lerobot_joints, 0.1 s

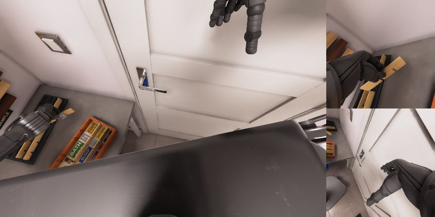R joints 7 136 40 135 135 -69 55, 289 -159 570, -25 -3 -97, 96 9 -25, 81, tips 13 -10 103, 18 89 104, 3 90 105, -11 90 102, -24 88 86. L joints 4 69 -40 103 8 -46 80, 447 424 107, 9 8 -99, -93 -36 -11, 0, tips 13 -34 104, 20 -44 105, 5 -45 105, -8 -34 48, -18 -34 44. Torso joints 881. Base. Head -12 66. Camera 110 -11 728, 40 -8 -91, -20 -98 0
{"right_j1.pos": 7.4, "right_j2.pos": 135.7, "right_j3.pos": 39.8, "right_j4.pos": 135.2, "right_j5.pos": 134.6, "right_j6.pos": -69.1, "right_j7.pos": 54.5, "right_grip.pos": 100, "right_thumb_x.pos": 12.5, "right_thumb_y.pos": -10.4, "right_thumb_z.pos": 103.3, "right_index_x.pos": 17.8, "right_index_y.pos": 89.0, "right_index_z.pos": 104.3, "right_middle_x.pos": 3.3, "right_middle_y.pos": 89.6, "right_middle_z.pos": 105.3, "right_ring_x.pos": -10.6, "right_ring_y.pos": 89.9, "right_ring_z.pos": 102.2, "right_little_x.pos": -23.7, "right_little_y.pos": 87.9, "right_little_z.pos": 85.8, "left_j1.pos": 4.4, "left_j2.pos": 68.8, "left_j3.pos": -40.1, "left_j4.pos": 103.2, "left_j5.pos": 8.3, "left_j6.pos": -46.2, "left_j7.pos": 80.3, "left_grip.pos": 0, "left_thumb_x.pos": 12.5, "left_thumb_y.pos": -34.1, "left_thumb_z.pos": 103.8, "left_index_x.pos": 19.7, "left_index_y.pos": -44.4, "left_index_z.pos": 105.5, "left_middle_x.pos": 5.3, "left_middle_y.pos": -44.8, "left_middle_z.pos": 104.8, "left_ring_x.pos": -8.0, "left_ring_y.pos": -34.1, "left_ring_z.pos": 47.8, "left_little_x.pos": -18.0, "left_little_y.pos": -34.1, "left_little_z.pos": 43.5, "t1.pos": 881.5, "forward.pos": 0.0, "left.pos": 0.0, "turn_left.pos": 0.0, "pan.pos": -11.6, "tilt.pos": 66.0}

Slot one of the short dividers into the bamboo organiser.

{"right_j1.pos": 7.3, "right_j2.pos": 135.7, "right_j3.pos": 39.8, "right_j4.pos": 135.1, "right_j5.pos": 134.5, "right_j6.pos": -69.0, "right_j7.pos": 54.5, "right_grip.pos": 100, "right_thumb_x.pos": 12.5, "right_thumb_y.pos": -10.3, "right_thumb_z.pos": 103.3, "right_index_x.pos": 17.8, "right_index_y.pos": 89.0, "right_index_z.pos": 104.3, "right_middle_x.pos": 3.3, "right_middle_y.pos": 89.6, "right_middle_z.pos": 105.3, "right_ring_x.pos": -10.6, "right_ring_y.pos": 89.9, "right_ring_z.pos": 102.2, "right_little_x.pos": -23.7, "right_little_y.pos": 87.8, "right_little_z.pos": 85.8, "left_j1.pos": -4.0, "left_j2.pos": 76.1, "left_j3.pos": -42.1, "left_j4.pos": 112.4, "left_j5.pos": -1.5, "left_j6.pos": -32.6, "left_j7.pos": 78.3, "left_grip.pos": 1, "left_thumb_x.pos": 16.8, "left_thumb_y.pos": -62.7, "left_thumb_z.pos": 87.0, "left_index_x.pos": 15.8, "left_index_y.pos": -27.9, "left_index_z.pos": 97.4, "left_middle_x.pos": 3.9, "left_middle_y.pos": -30.1, "left_middle_z.pos": 96.0, "left_ring_x.pos": -8.1, "left_ring_y.pos": -34.2, "left_ring_z.pos": 47.6, "left_little_x.pos": -17.8, "left_little_y.pos": -34.1, "left_little_z.pos": 43.5, "t1.pos": 881.5, "forward.pos": -0.1, "left.pos": 0.0, "turn_left.pos": 0.0, "pan.pos": -11.6, "tilt.pos": 65.9}
